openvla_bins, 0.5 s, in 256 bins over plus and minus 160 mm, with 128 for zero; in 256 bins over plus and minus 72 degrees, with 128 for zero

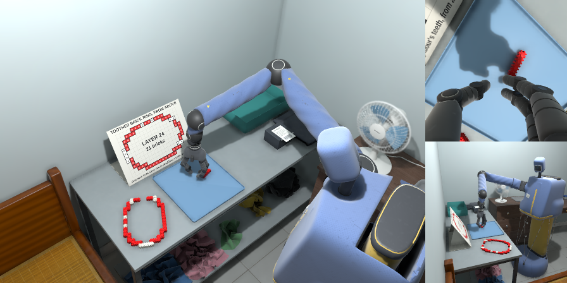R -89 153 1984, -2 73 69, 97 20 -17, 23, tips 0 -23 177, 15 22 178, -15 22 178. Base. Camera 2320, 3 -72 -69

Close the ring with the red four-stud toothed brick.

167 113 143 128 151 148 38 128 128 128 128 128 128 128 128 128 128 128 128
